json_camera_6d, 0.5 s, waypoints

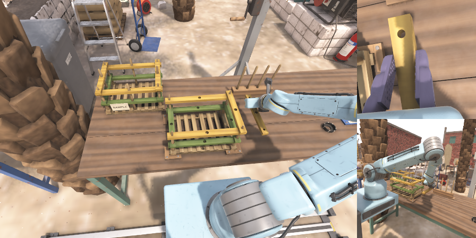R 371 -83 837, -7 -11 99, 99 -9 6, 25. Base. Head -6 54. Camera 756, 0 -58 -81
{"arm": {"position": [0.371, -0.083, 0.837], "rotation": [-0.082, -0.990, -0.115, 0.994, -0.090, 0.064], "gripper": 0.025}, "base": [0.000, 0.000, 0.000], "head": [-0.100, 0.950]}

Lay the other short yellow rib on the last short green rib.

{"arm": {"position": [0.284, -0.139, 0.739], "rotation": [-0.083, -0.990, -0.114, 0.994, -0.091, 0.063], "gripper": 0.015}, "base": [0.000, 0.000, 0.000], "head": [-0.100, 0.950]}
